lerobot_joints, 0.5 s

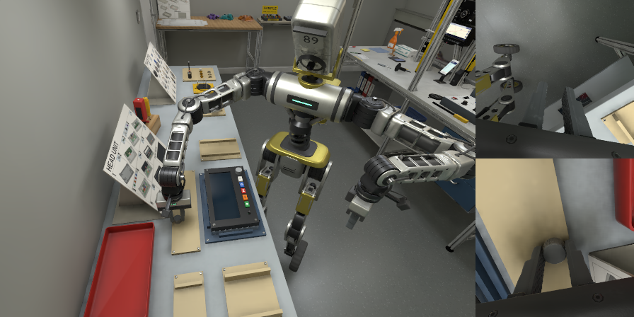R joints 77 31 -95 58 -93 74 -12, 562 -247 878, 0 0 -100, 64 -77 0, 27. L joints 88 69 -85 118 91 -94 -52, 379 290 1032, 0 0 -100, 98 -20 0, 21. Torso joints 471. Base. Camera 962 191 1645, -68 -35 -64, -50 87 5
{"right_j1.pos": 77.3, "right_j2.pos": 31.2, "right_j3.pos": -95.1, "right_j4.pos": 58.0, "right_j5.pos": -92.9, "right_j6.pos": 74.4, "right_j7.pos": -12.2, "right_grip.pos": 25, "left_j1.pos": 88.4, "left_j2.pos": 69.1, "left_j3.pos": -84.9, "left_j4.pos": 117.9, "left_j5.pos": 91.2, "left_j6.pos": -93.5, "left_j7.pos": -52.5, "left_grip.pos": 19, "t1.pos": 471.3, "forward.pos": 0.0, "left.pos": 0.0, "turn_left.pos": 0.0}

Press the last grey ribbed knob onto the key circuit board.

{"right_j1.pos": 79.5, "right_j2.pos": 32.7, "right_j3.pos": -94.8, "right_j4.pos": 62.0, "right_j5.pos": -92.7, "right_j6.pos": 76.6, "right_j7.pos": -9.9, "right_grip.pos": 0, "left_j1.pos": 88.4, "left_j2.pos": 69.1, "left_j3.pos": -84.9, "left_j4.pos": 117.9, "left_j5.pos": 91.2, "left_j6.pos": -93.5, "left_j7.pos": -52.5, "left_grip.pos": 19, "t1.pos": 471.4, "forward.pos": 0.0, "left.pos": -0.1, "turn_left.pos": 0.0}
